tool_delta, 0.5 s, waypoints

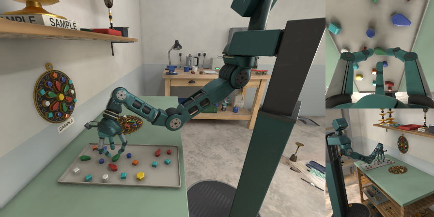R -216 425 515, 0 100 0, 56 0 83, 35, tips 0 -26 152, 23 13 152, -22 13 152. Base. Camera 478, 0 40 92, 100 0 0

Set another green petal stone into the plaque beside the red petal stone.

R495495506501500499499t500501500i500500500m499500500 B500500500
